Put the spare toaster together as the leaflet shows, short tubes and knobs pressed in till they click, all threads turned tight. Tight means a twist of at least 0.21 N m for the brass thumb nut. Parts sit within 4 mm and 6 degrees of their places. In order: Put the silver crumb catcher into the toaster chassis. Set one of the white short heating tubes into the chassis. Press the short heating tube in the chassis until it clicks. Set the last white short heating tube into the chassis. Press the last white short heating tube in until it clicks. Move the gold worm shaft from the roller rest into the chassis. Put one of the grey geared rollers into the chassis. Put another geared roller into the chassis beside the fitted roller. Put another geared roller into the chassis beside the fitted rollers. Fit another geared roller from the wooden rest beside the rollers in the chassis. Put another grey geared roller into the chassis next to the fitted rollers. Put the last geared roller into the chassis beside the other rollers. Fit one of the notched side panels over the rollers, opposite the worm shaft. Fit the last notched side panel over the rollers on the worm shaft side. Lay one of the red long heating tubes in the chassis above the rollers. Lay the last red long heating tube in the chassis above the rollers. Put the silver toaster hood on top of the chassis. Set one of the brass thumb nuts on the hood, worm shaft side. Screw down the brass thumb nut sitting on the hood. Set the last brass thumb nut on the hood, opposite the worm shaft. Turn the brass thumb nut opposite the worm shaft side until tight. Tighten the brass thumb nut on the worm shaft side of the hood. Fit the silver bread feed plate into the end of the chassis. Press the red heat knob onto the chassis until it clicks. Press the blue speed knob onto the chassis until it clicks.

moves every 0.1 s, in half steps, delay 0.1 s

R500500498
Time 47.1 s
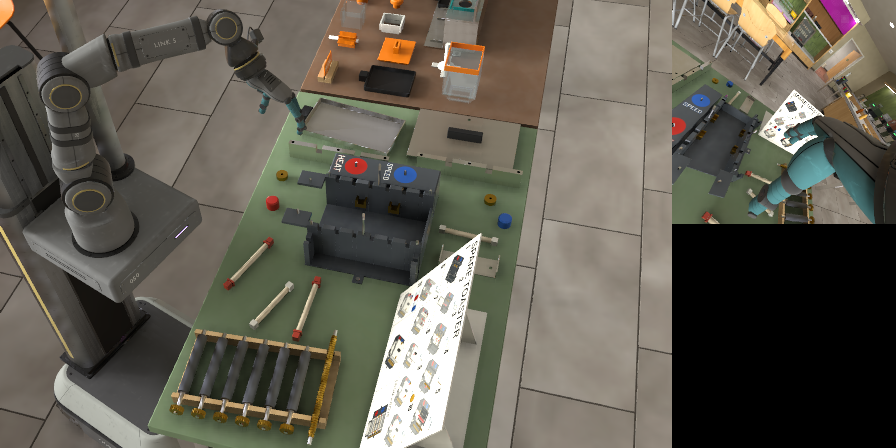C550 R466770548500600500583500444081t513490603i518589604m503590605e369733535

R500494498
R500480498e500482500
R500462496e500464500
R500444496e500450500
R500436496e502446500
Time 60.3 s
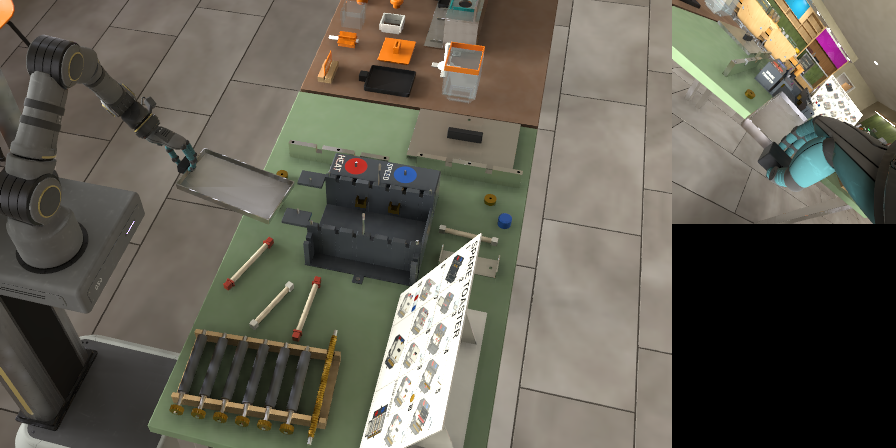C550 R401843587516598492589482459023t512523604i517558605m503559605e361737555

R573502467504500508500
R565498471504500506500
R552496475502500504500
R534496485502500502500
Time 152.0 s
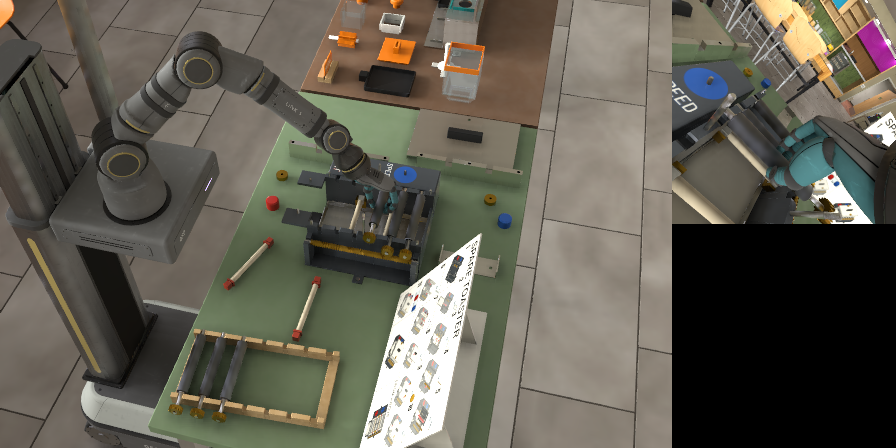C550 R516832543498600494597500474017t512524605i517553606m503553606e429737553

R498500498
hold
R498502498
R498506498498500500500
R498510498496500502500
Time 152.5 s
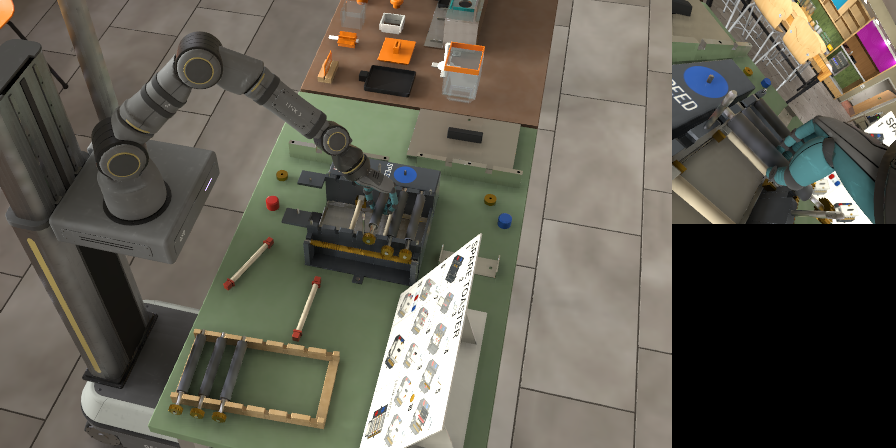C550 R516833543498600494597500474017t512524605i517553606m503553606e429737554

R498512500494500502500
R500512498
R500512498
R500514498498500500500
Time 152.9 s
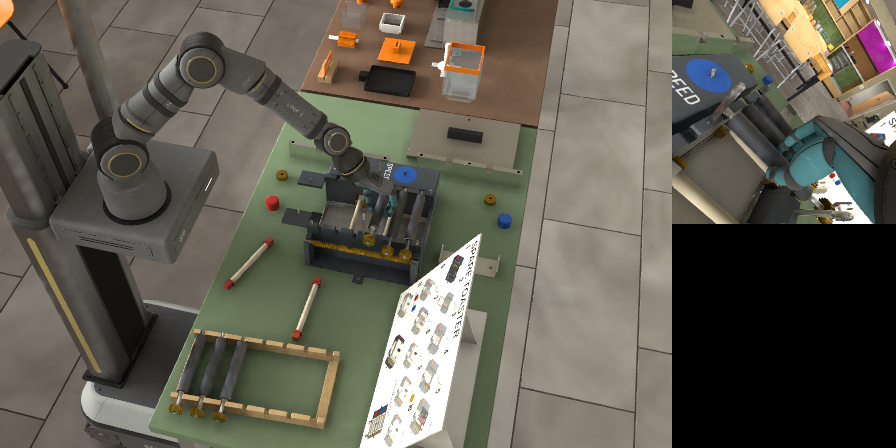C550 R516835543497600492597500474017t512524605i517553606m503553606e430739556

R500512500
R500512504
R500510504
R500512504504500498500
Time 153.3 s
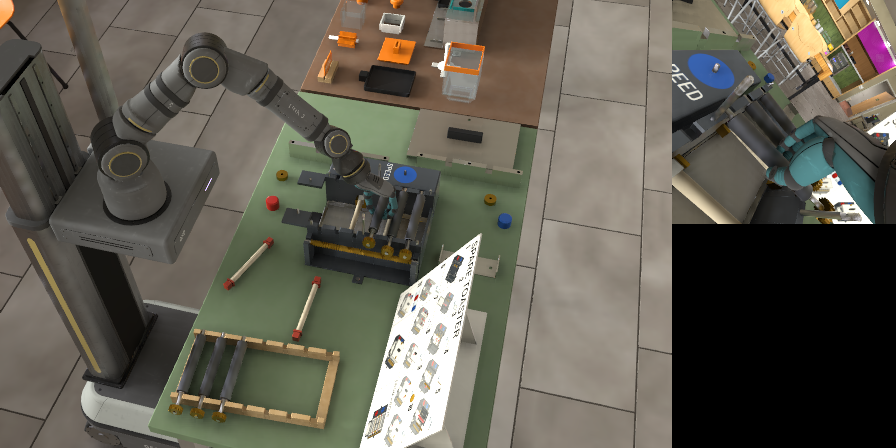C550 R516837543498600491597500474017t512524605i517553606m503553606e431740557

R500512500508500498500
R498512496512500498500
R498510494512500496500
hold
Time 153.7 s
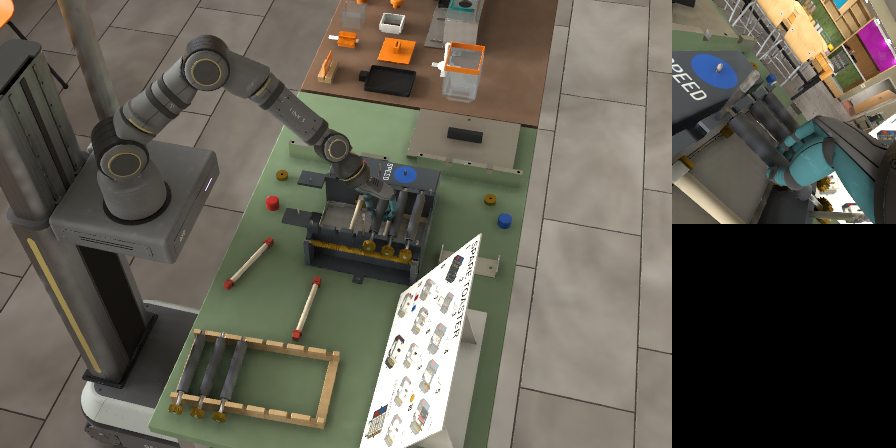C550 R516839544499600495597500474016t512524605i517552606m503553606e432740556

hold
hold
R500504496502500502500
hold
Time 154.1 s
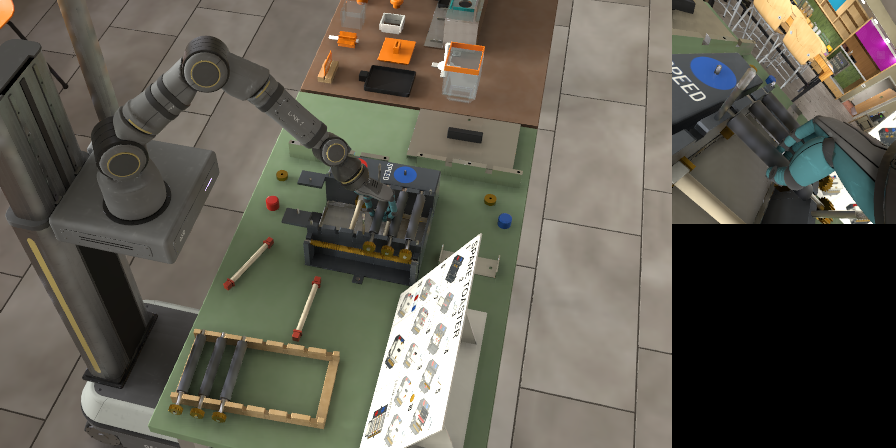C550 R516839544500600498597499474016t512524605i517552606m503553606e432740555

hold
hold
R500500498500500500500
hold
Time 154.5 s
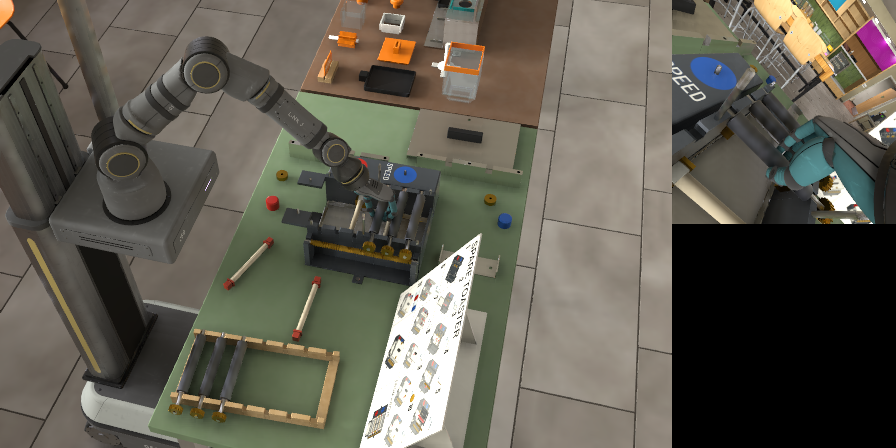C550 R516839543500600498597500475016t512524605i517552606m503552606e432740554

hold
hold
R500498498500500500500
hold
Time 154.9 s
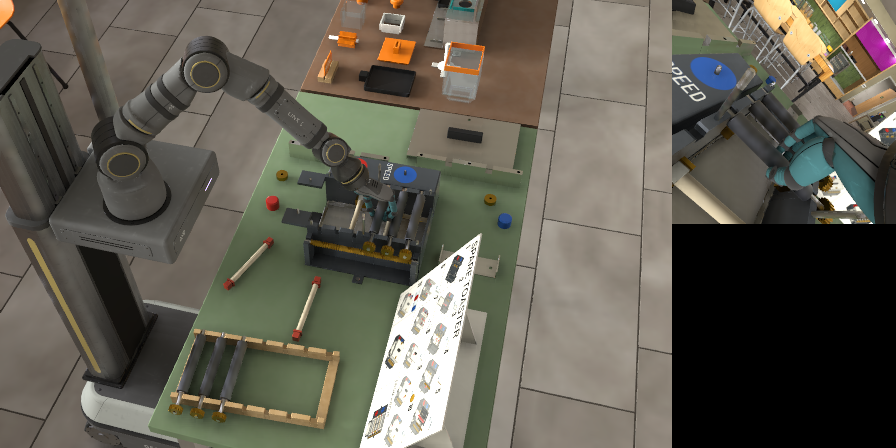C550 R516839544500600498597499475016t512524605i517552606m503552606e432740554

hold
hold
hold
R500500498t500509498i500494498m500497499
Rt500501500i500499500m500499500
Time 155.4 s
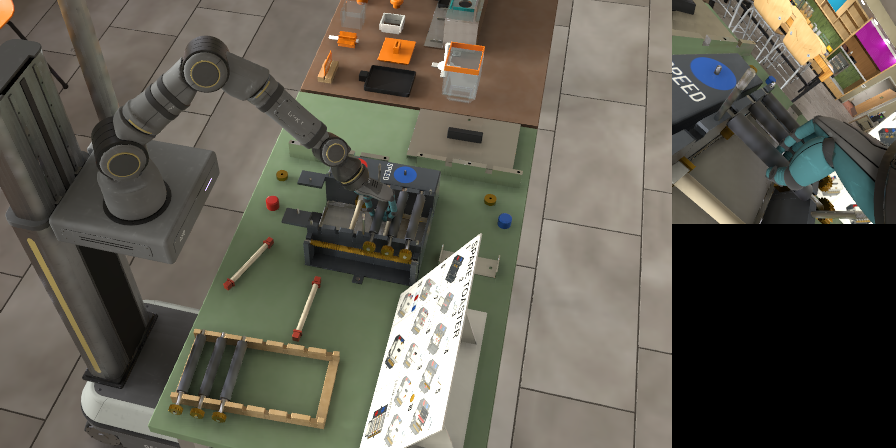C550 R516839543500600498597499475016t512523605i517552606m503553606e432740555

Rt500499500i500501500m500501500
Rt500499500i500502500m500502500
Rt500498500i500502500m500503500
Rt500498500i500503500m500504500
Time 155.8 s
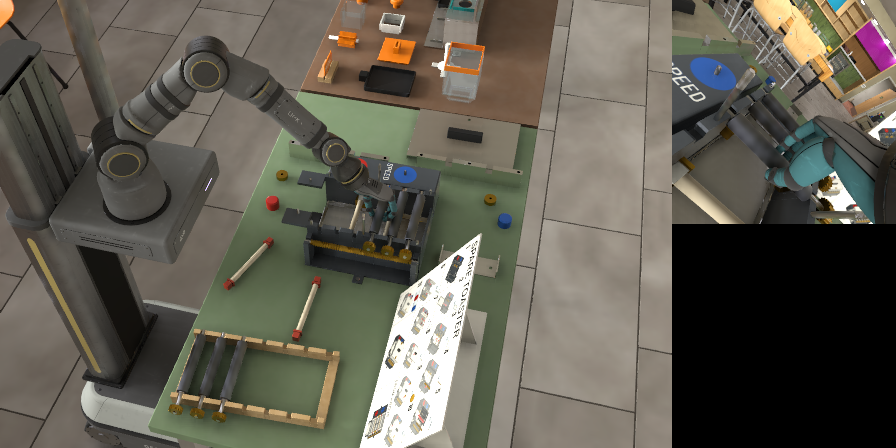C550 R516839543501600498597499475020t512521605i517554606m503553606e432740555

Rt500495500i500506500m500509500
Rt500497499m500510499
Rt500499500m500511500
Rm500511501
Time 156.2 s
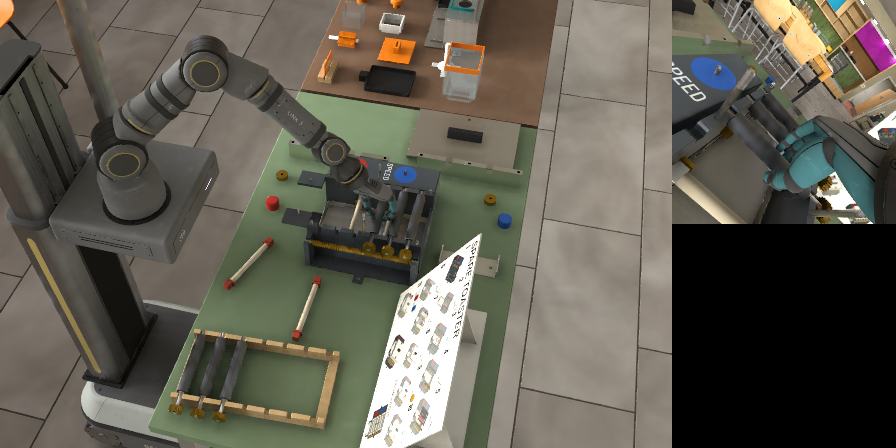C550 R516839543501600498597499474027t512518605i517559606m503555604e432740555

Ri500500499
Rm500511502
R504492498t501499500i500501500m500513502
R504472496502500502500m500514502
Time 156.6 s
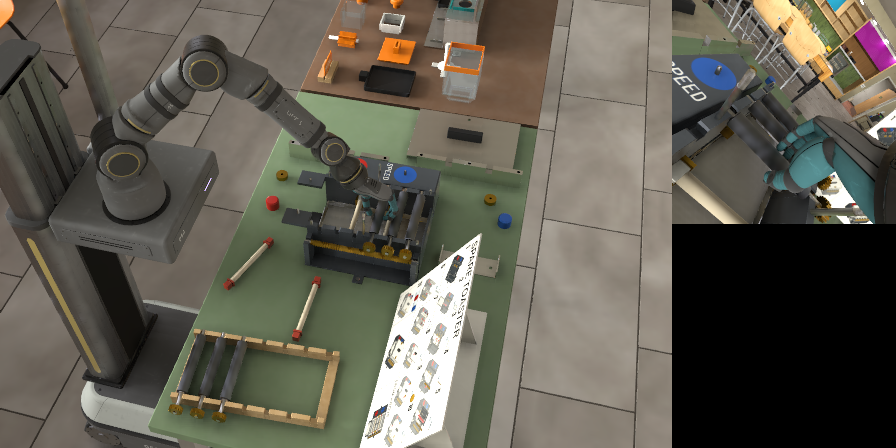C550 R516839544501600498597499474028t512518605i517561605m504558604e432740555

R500440494m500514502
R494400488502500504500
R476378474m500498500
R457382447502498504500m500492500
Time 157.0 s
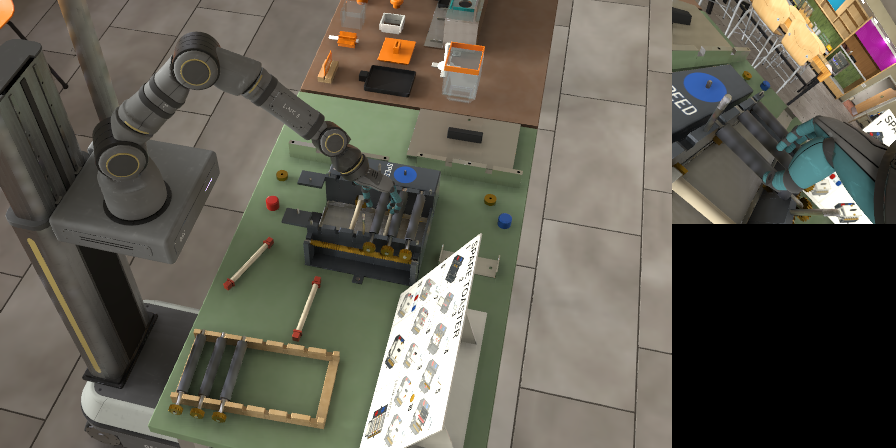C550 R515826542499600498597500474036t513517605i517562606m504571606e426732549

R431408419502498506500m500492500
R410442390502498508500m500494500
R394472374502496508500
R386490364502496508500
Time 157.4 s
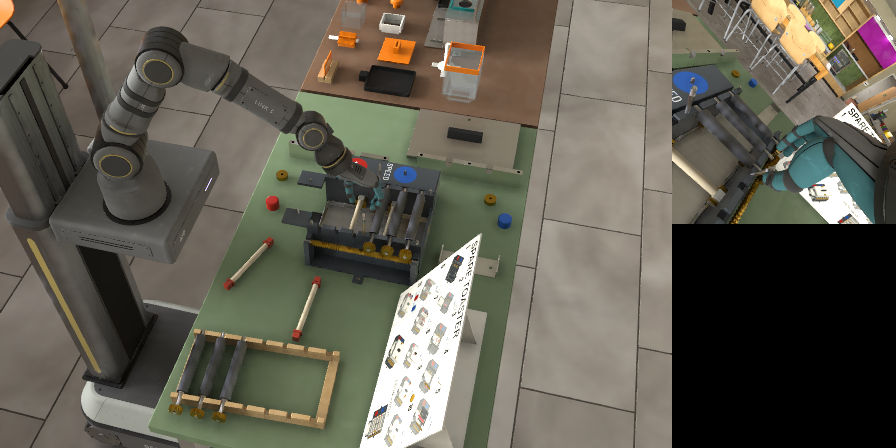C550 R504814529497600499597503475032t513517605i517562606m504562606e416724541

R385496360504496510500
R385498360504498510500
R383500358502498510500
R383500358502498510500
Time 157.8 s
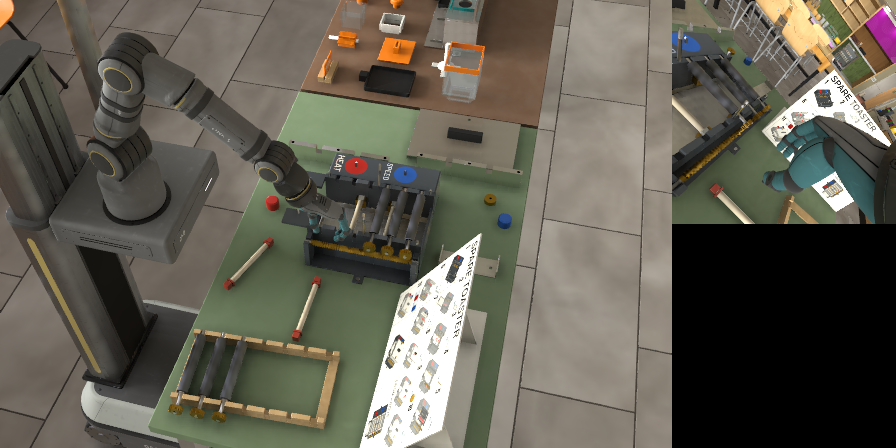C550 R485813507492600501597508477032t513517605i517562606m504562606e403720530

R383500356502496510500
R383500358504496510500
R383500358502496508500
R383500358502496508500
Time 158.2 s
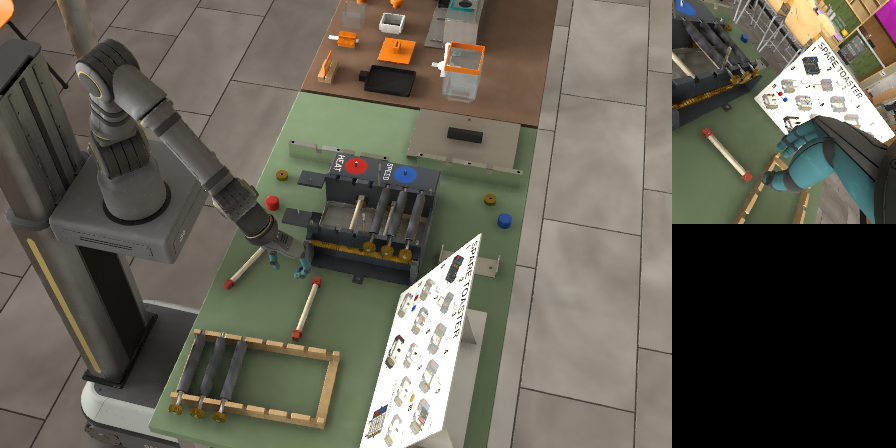C550 R466813484487599503597514479032t513517605i517562606m504561606e396719525

R384506362502496508500
R390520368502498510500
R404548384502498508500
R426588411502498508500
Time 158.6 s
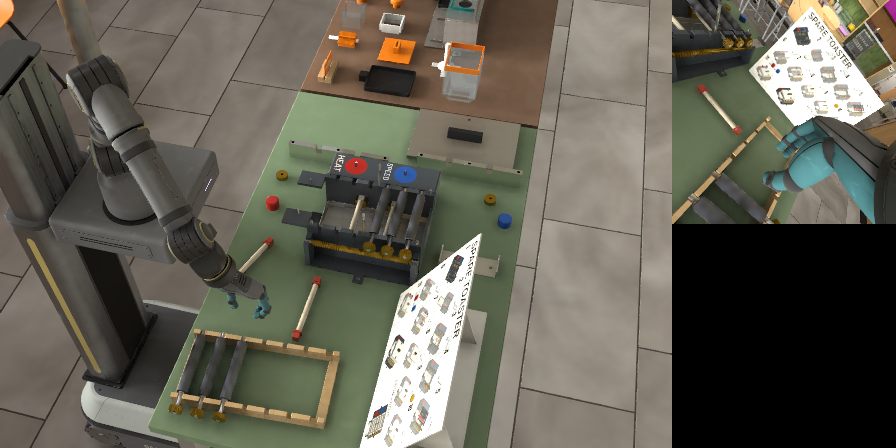C550 R447815462482598504596518481032t513517605i517562606m504561606e392721517

R449622439
R475646468
R488642488
R496618498
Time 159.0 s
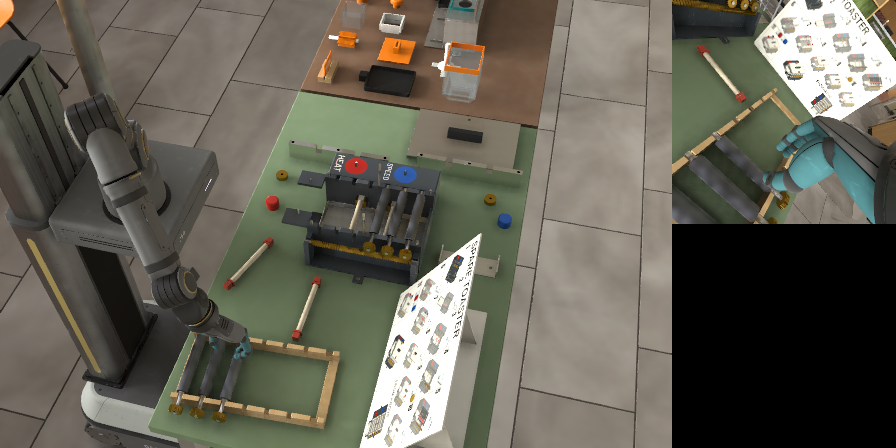C550 R439835452480598505596521482032t513517605i517562606m504561606e392729502

R500580502
R502544502
hold
hold
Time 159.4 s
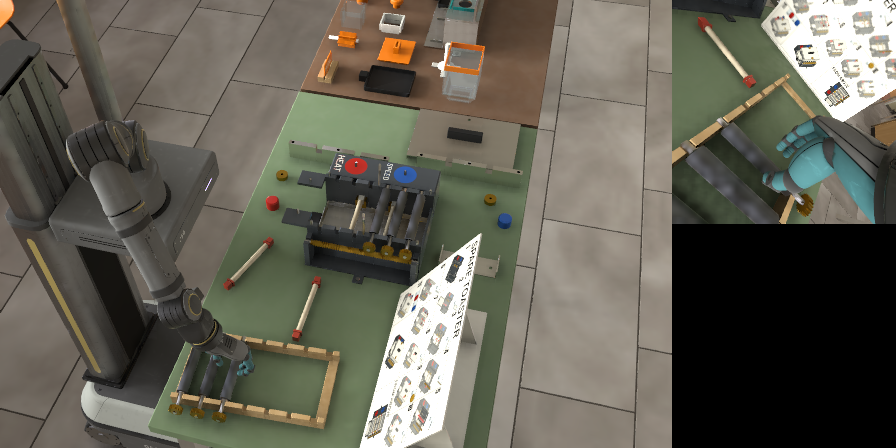C550 R439848452479598504596521482032t513517605i517562606m504561606e393737493

hold
hold
R500516502
R500534504
R500546504
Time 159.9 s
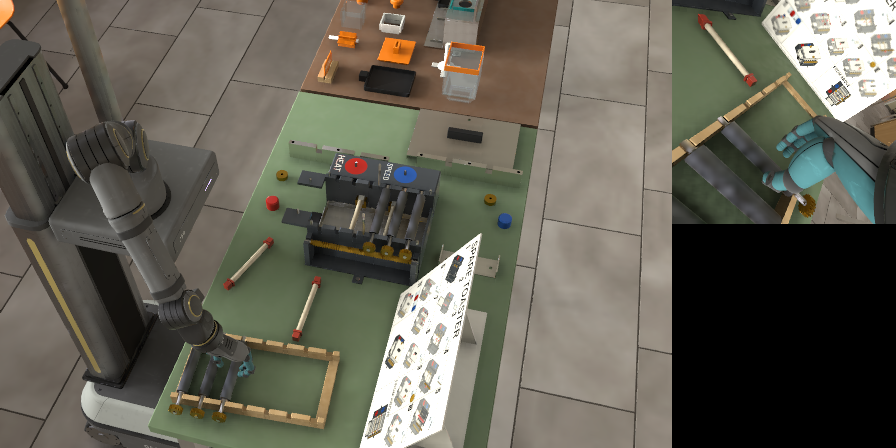C550 R439849452479598504596521482032t513517605i517562606m504561606e393737493

R500546504
R500532502
R500518500498500500500
hold
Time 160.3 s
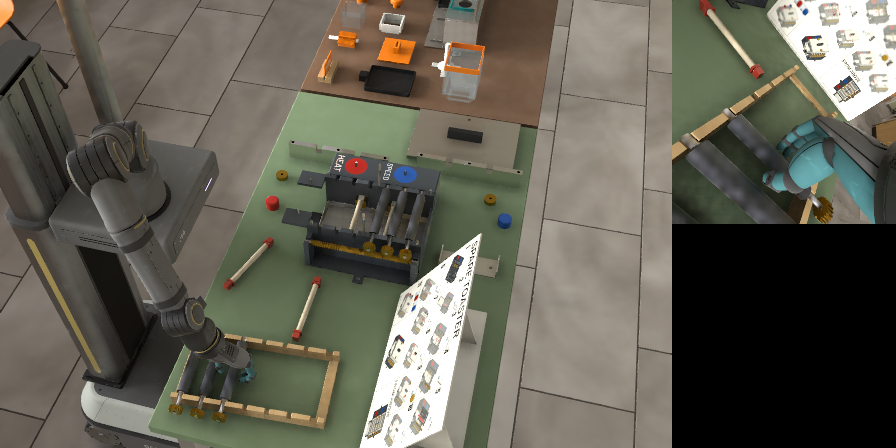C550 R438856453479598504596521482032t513517605i517562606m504561606e392742489

Rt500503500i500496500m500496500
Rt500505500i500493500m500494500
Rt500505500m500494500
Rt500506500i500493500m500494500
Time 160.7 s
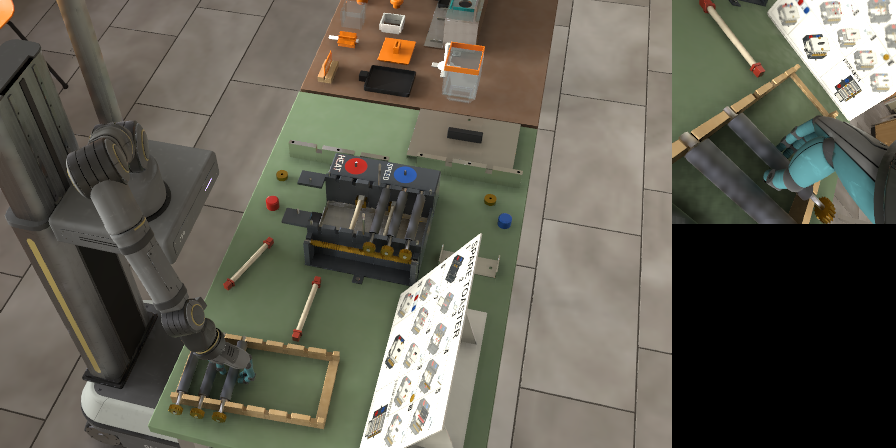C550 R438857453479598503596521482023t513521605i517556606m504556606e392742488

Rt500505500i500493500m500494500
Rt500503499i500498499m500498499
Rt500506498i500495498m500498498
Rt501513496i500491497m500496498
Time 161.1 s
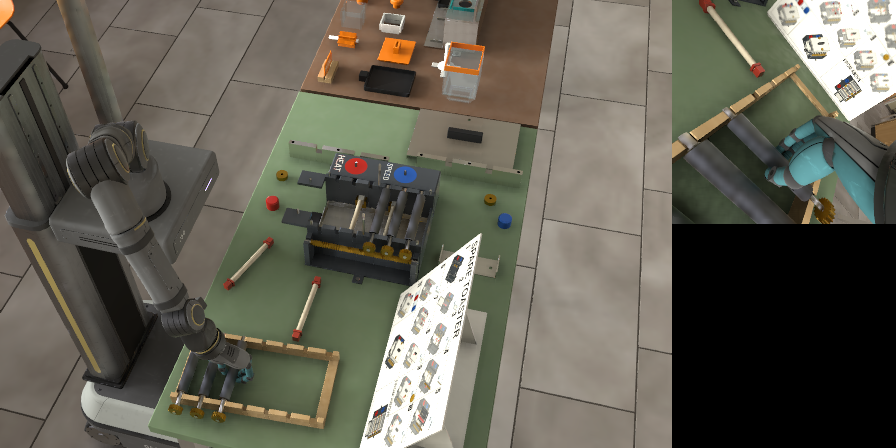C550 R438857453479598503596521482019t513522605i517554606m504554606e392742488

Rt501517495i500488496m500494498
hold
Ri499488496m500494498
hold
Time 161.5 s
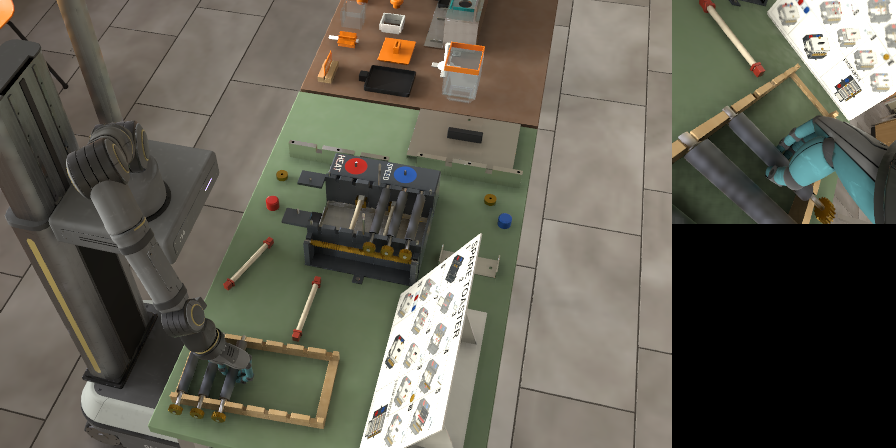C550 R438857453479598503596521481017t513524604i518553605m503553605e392742488

Rt501517495
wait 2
R500476500
R502448500
R502408500
R502376502
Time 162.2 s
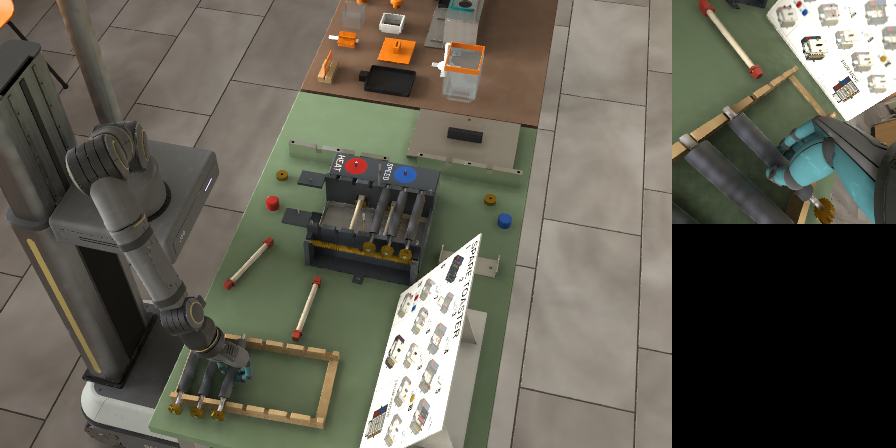C550 R438854453479598503596521481017t513524605i517553605m503553605e392740490

R506352508
R512342516
R525358538500502498500
R545386563500502496500
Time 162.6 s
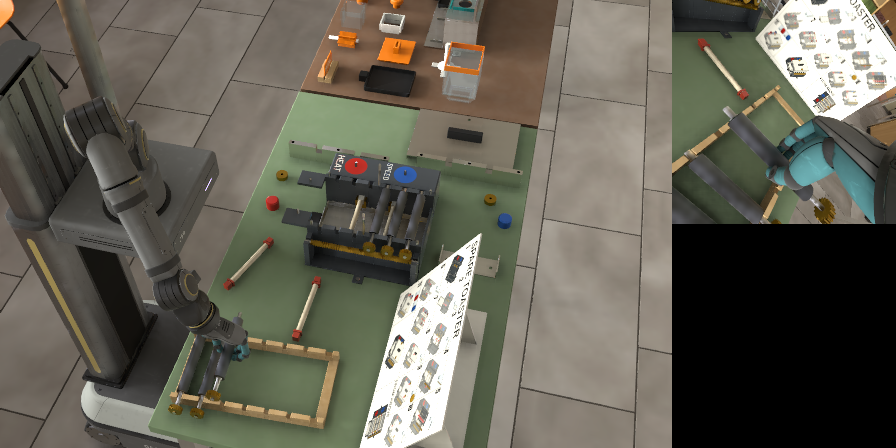C550 R439829454480598503596520481017t513524605i517553605m503553605e392725507

R568424593498502494500
R586458618498502494500
R596480634496502492500
R601492640496502492500
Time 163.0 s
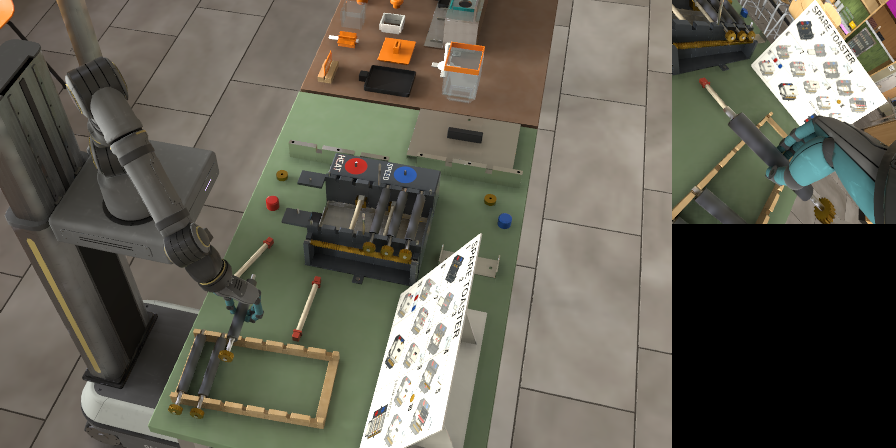C550 R449817466482598502596518480017t513524605i517553605m503553605e392720518

R601498642496502492500
R603500642496502492500
R603500644496502490500
R603498644496504490500
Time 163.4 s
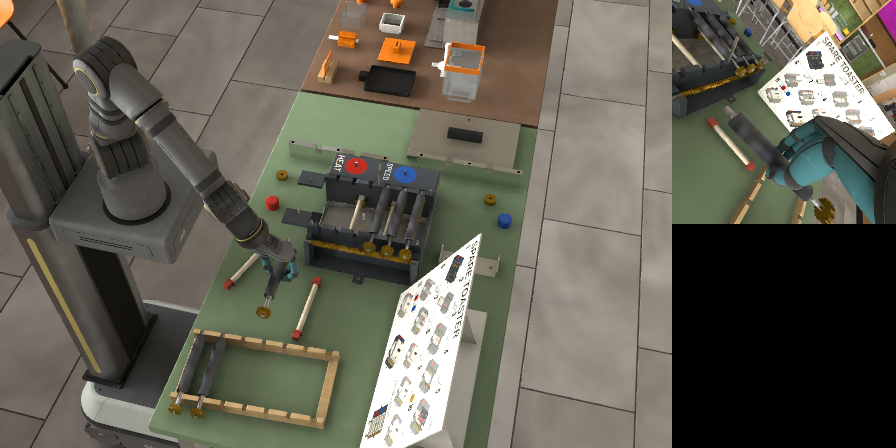C550 R465816489486599500597513478017t513524605i517553605m503553605e395718527

R603498644498504490500
R605498646498504490500
R605498646498502490500
R605500646496502490500
